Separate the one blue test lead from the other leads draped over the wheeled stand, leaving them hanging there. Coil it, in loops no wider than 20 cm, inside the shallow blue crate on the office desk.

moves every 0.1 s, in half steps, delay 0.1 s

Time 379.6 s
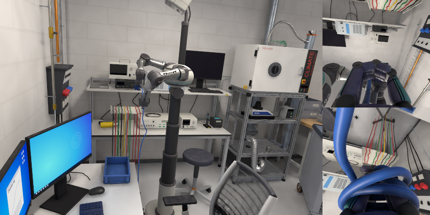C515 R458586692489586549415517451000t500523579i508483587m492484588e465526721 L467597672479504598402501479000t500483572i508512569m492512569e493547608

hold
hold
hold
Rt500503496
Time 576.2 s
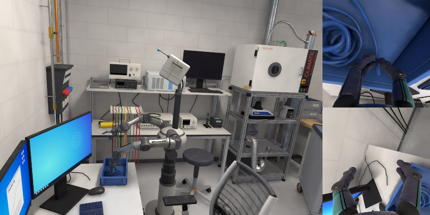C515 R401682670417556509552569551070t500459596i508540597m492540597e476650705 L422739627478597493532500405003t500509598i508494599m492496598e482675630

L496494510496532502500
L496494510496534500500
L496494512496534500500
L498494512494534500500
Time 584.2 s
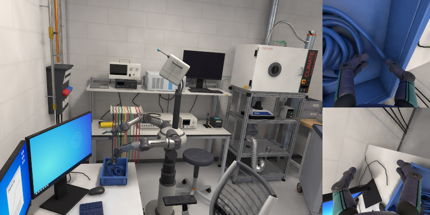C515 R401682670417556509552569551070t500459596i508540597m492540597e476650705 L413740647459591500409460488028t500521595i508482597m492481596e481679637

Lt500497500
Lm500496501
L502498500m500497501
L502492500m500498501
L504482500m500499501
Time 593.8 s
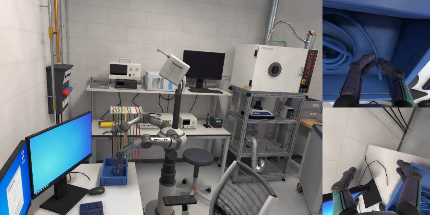C515 R401682670417556509552569551070t500459596i508540597m492540597e476650705 L433740624488599493509494401003t500508598i508493599m492496598e485667624

L502500500496538496500
L502498502498536496500
L502498500498536496500t500477487
L502500500498538498500
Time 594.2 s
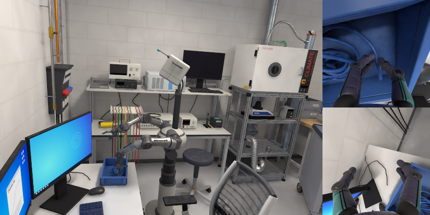C515 R401682670417556509552569551070t500459596i508540597m492540597e476650705 L433740624489599494481492402002t500508598i508493599m492496598e485668622

L502500500498538498500
L502498502498536498500
L502498500498536498500
L502498500498538498500
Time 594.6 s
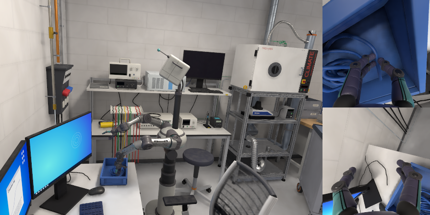C515 R401682670417556509552569551070t500459596i508540597m492540597e476650705 L433740624488599496457491410002t500508598i508493599m492496598e485668621

L502498502498538496500
L502500502496536496500
L502500500496536498500
L502498500498536498500
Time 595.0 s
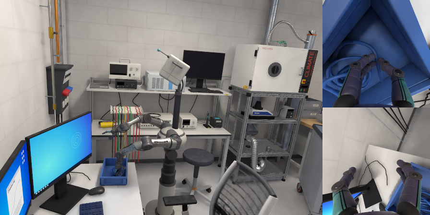C515 R401682670417556509552569551070t500459596i508540597m492540597e476650705 L433740624490599497434491426002t500508598i508493599m492496598e486669621

L502498500498536498500
L502500502496538500500
L502500502496538500500
L502498502498536500500
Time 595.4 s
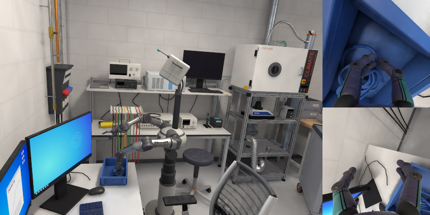C515 R401682670417556509552569551070t500459596i508540597m492540597e476650705 L434740624490599498416490447002t500508598i508493599m492496598e486669620

L504498500498536500500
L504498500496538500500
L502500502496538500500
L502500502496536500500
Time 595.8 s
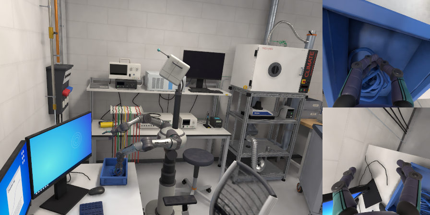C515 R401682670417556509552569551070t500459596i508540597m492540597e476650705 L434740625489599499404489473000t500506598i508502595m492496598e487669618

L502500502496536498500i500507495
L502498504498536498500
L502498502498532500500e504506490
L502500500498524500500
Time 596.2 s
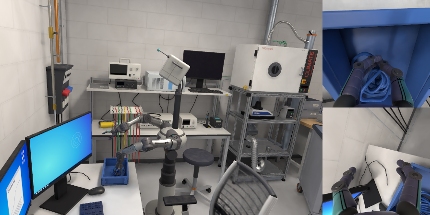C515 R401682670417556509552569551070t500459596i508540597m492540597e476650705 L434740625490599499401490501000t500506598i508503594m492497598e487670618

L502500500498516500500i500507496
hold
hold
hold
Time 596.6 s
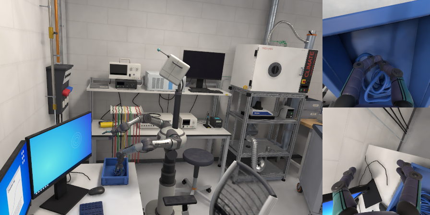C515 R401682670417556509552569551070t500459596i508540597m492540597e476650705 L435740625490599499401490510000t500505598i508503595m492497598e487670617

L500494502t500483490i500504497m500514493
L498486502t500494495i500495500m500503497
L496474502t500507498i500483502m500491499
L494464502t500512499i500481502m500487499
L490460504502494502500t500514500i500484502m500485500
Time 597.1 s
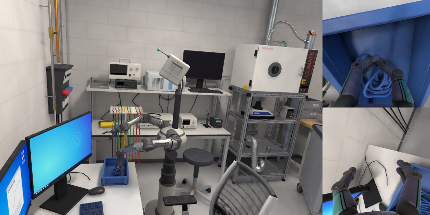C515 R401682670417556509552569551070t500459596i508540597m492540597e476650705 L434737625490599499401490510000t500506596i508499595m492496597e487669617

L488462508504488504500t500515501m500483501
L484466514508482506500t500506500m500492500
L482470516510476506500t500501500m500498500
L480470516510472508500t500498500m500502500
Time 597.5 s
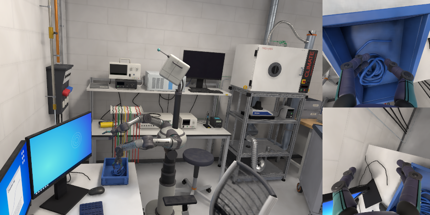C515 R401682670417556509552569551070t500459596i508540597m492540597e476650705 L431728628486599502401486499027t500520596i508483597m492481596e487664618

L480472516510472508500
L480474516510474508500
L482474516510476508500
L486480512506482506500
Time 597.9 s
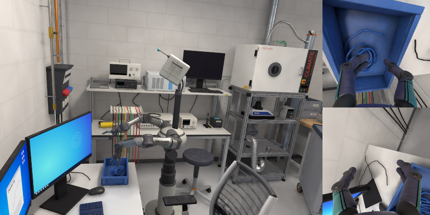C515 R401682670417556509552569551070t500459596i508540597m492540597e476650705 L427723631480598506404482480024t500519596i508483597m492483596e487663619

L492488506504488502500
L496494504
L500498502
hold
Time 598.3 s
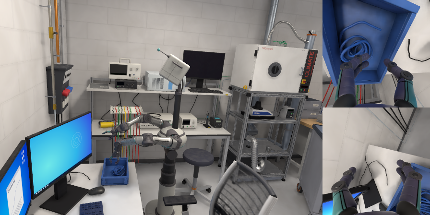C515 R401682670417556509552569551070t500459596i508540597m492540597e476650705 L424719633477597507407481470024t500518596i508483597m492483596e487662621

hold
L500502498500496500500t500498500i500502500m500501500
L502506498502488500500t500496499i500503499m500502500
L502512496502480498500t500486495i500511496m500510497
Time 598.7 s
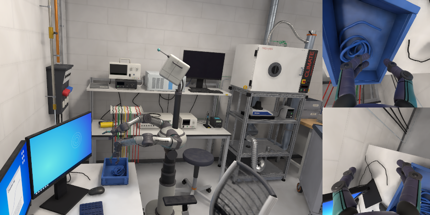C515 R401682670417556509552569551070t500459596i508540597m492540597e476650705 L424720632477597507408481466022t500517596i508484597m492484596e487662621

L502514492502472498500t500499500i500501500m500500501
L502518490504468498500i500498501m500499501
L502518490504466496500
L502518490504466496500
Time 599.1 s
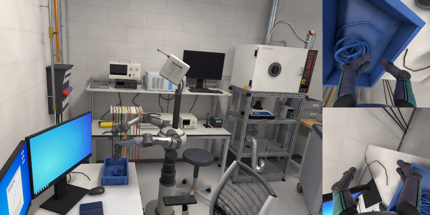C515 R401682670417556509552569551070t500459596i508540597m492540597e476650705 L425724630478598504418484445018t500515596i508486596m492485597e486663621

L502518492504466496500
L504518492504466496500
L504518492502466496500
L502518490502466496500
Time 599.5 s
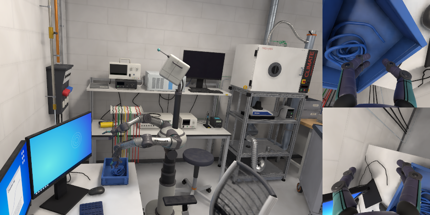C515 R401682670417556509552569551070t500459596i508540597m492540597e476650705 L425728629480598502432488427020t500516596i508485597m492485597e485665622

L502518490504466498500
L502520490504466498500
L502518490504466496500
L502520492504466496500
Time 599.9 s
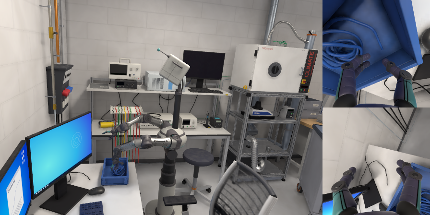C515 R401682670417556509552569551070t500459596i508540597m492540597e476650705 L426732626482598500454491412020t500516596i508485597m492485597e485668623

L502524492504466496500
L502528490504466496500
L504534490502466496500
L504540492502466498500
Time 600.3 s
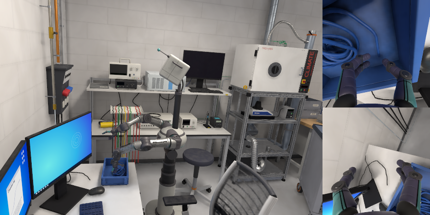C515 R401682670417556509552569551070t500459596i508540597m492540597e476650705 L426738624486599498478495403020t500516596i508485597m492485597e484673625

L502540494504470498500
L502530494504478498500
L502520496502486498500
hold
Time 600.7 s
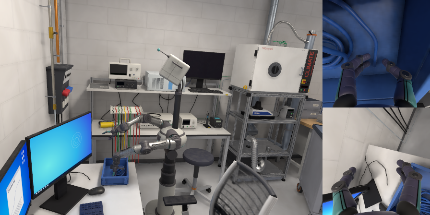C515 R401682670417556509552569551070t500459596i508540597m492540597e476650705 L427746623488599498499498400020t500516596i508485597m492485597e483683628

L500502500500498500500
hold
hold
L500502500
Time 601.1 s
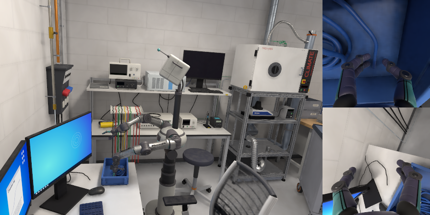C515 R401682670417556509552569551070t500459596i508540597m492540597e476650705 L427746623489599498500498400020t500516596i508485597m492485597e483683629

L500508502
L500514502
L500516502
L500514502
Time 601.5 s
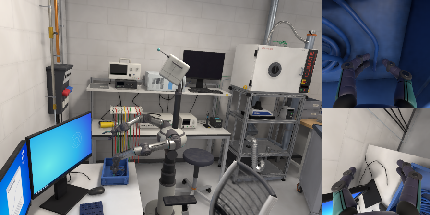C515 R401682670417556509552569551070t500459596i508540597m492540597e476650705 L427749623489599498500498400020t500516596i508485597m492485597e483686630

L500510500
Le502504502
hold
hold
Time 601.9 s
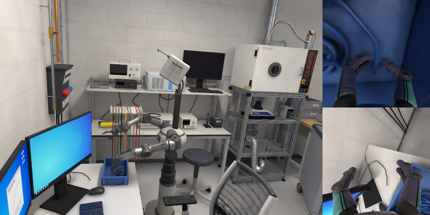C515 R401682670417556509552569551070t500459596i508540597m492540597e476650705 L427750623488599498500498400020t500516596i508485596m492485597e484690632

L502502500
hold
Li500499501
Lt500499500i500500501m500502500
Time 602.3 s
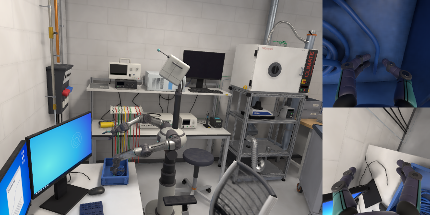C515 R401682670417556509552569551070t500459596i508540597m492540597e476650705 L427750623489599498500498400019t500516596i508485596m492485597e483689632

Lt500495500i500504501m500505500
Lm500505500
Lt500495500m500505500
Lt500495500i500505500m500505500
Lt500495500i500505500m500505500
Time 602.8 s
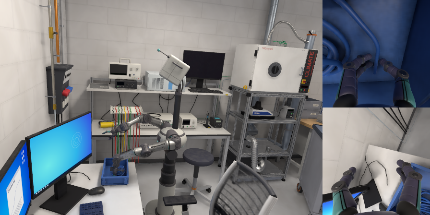C515 R401682670417556509552569551070t500459596i508540597m492540597e476650705 L427750623489599498500498400011t500511596i508487597m492490597e483689632

Lt500495500i500505500m500506500
Lt500495500i500504500m500506500
Lt500494499i500504500m500507499
Lt500493499i500504500m500508499
Lt500498499i500505500m500505499
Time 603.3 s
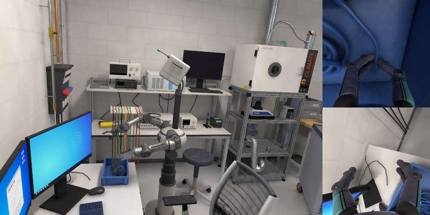C515 R401682670417556509552569551070t500459596i508540597m492540597e476650705 L427750623488599498500498400004t500507597i508492597m492493599e483689632

Li500505500m500504498
Li500506500
Li500506499
Li500506500
Li500507500
Li500507499
hold
Lt500488495i500508496m500507497
Lt500481490i500513493m500512494
Lt500476486i500517490m500515492
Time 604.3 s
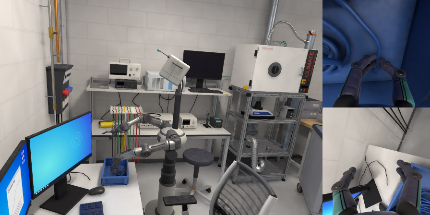C515 R401682670417556509552569551070t500459596i508540597m492540597e476650705 L427750623488599498500498400001t500509597i508496597m492497597e483689632

Lt500477486
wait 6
L500502498
L500496500
L500490502498504502500
L498484504498510502500
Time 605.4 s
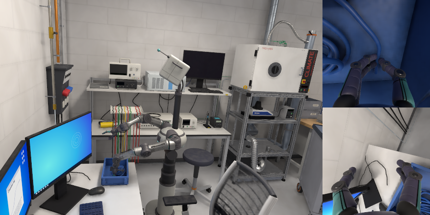C515 R401682670417556509552569551070t500459596i508540597m492540597e476650705 L426749623488599498499498400001t500509597i508496598m492497597e483688632

L494482506496520504500t500480489i500515492m500512493
L492484510496528506500t500485493i500511495m500508496
L490486512494532506500t500487494i500509496m500507497
L490488514494534506500
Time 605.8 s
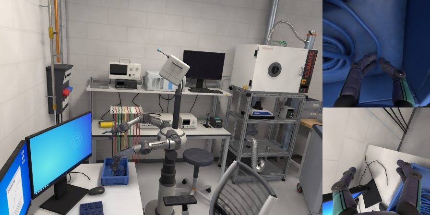C515 R401682670417556509552569551070t500459596i508540597m492540597e476650705 L425746625485599497483494402002t500509597i508496598m492497597e483682629

L490488514494534506500
L492486514494534506500
L492486516494534504500
L494488518494534504500
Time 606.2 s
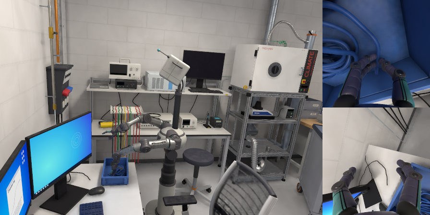C515 R401682670417556509552569551070t500459596i508540597m492540597e476650705 L423743628479598497458489410002t500509597i508495598m492497597e482679630

L494488518494534504500
L494488518494532504500
L494488518492534502500
L494488518492534502500
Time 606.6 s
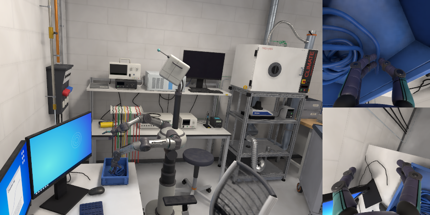C515 R401682670417556509552569551070t500459596i508540597m492540597e476650705 L421741632476597498437483424002t500509597i508495598m492497597e482676630

L496488518494534502500
L498488518494534502500
L502490520492532500500
L504490522492532500500
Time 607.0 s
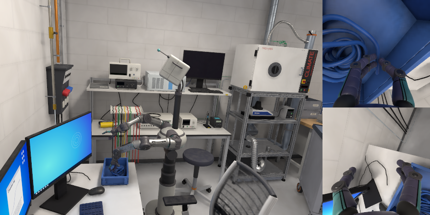C515 R401682670417556509552569551070t500459596i508540597m492540597e476650705 L420738636474597499420478444002t500509597i508495598m492497597e482674631

L504490522492534500500
L506490522492534498500
L506490522492534498500
L506490520492534498500
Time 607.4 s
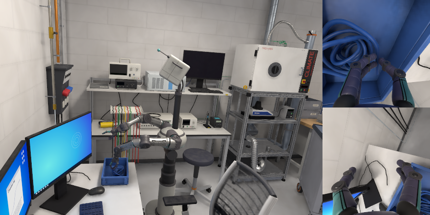C515 R401682670417556509552569551070t500459596i508540597m492540597e476650705 L421736641475597500408476468002t500509597i508495598m492497597e482672632

L512492520492532496500
L518494518494532494500m500506497
L520494516494532492500
L524494514494532490500
